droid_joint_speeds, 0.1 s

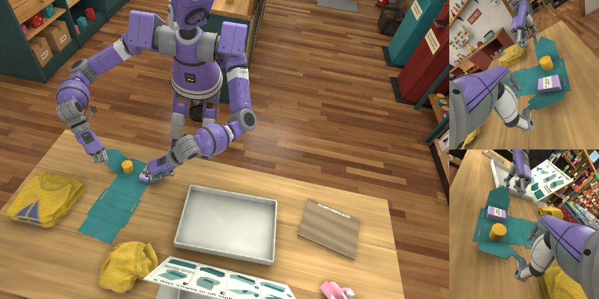R joints 60 56 -34 95 84 -64 -31, 522 -254 86, 4 5 -100, 63 78 6, 29, tips 16 17 106, 16 78 107, 6 43 74, -10 40 66. L joints 78 20 -51 79 73 -70 -31, 558 -8 81, 2 -6 -100, -30 95 -6, 29, tips 16 -17 107, 16 -78 107, 6 -44 75, -10 -41 66. Torso joints 462. Base. Camera 1157 268 1042, -64 -3 -77, -15 99 8

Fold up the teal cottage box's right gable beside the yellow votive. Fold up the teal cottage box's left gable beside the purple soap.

[0.18, -0.13, -0.10, 0.23, -0.44, -0.07, 0.72, 0.71, 0.000, 0.000, 0.000, 0.000, 0.000, 0.000, 0.000, 0.000, 0.000, 0.000, 0.000, 0.000, 0.08, -0.14, -0.08, 0.17, -0.37, -0.01, 0.68, 0.71, 0.000, 0.000, 0.000, 0.000, 0.000, 0.000, 0.000, 0.000, 0.000, 0.000, 0.000, 0.000, 0.000, 0.000, 0.000, 0.00]
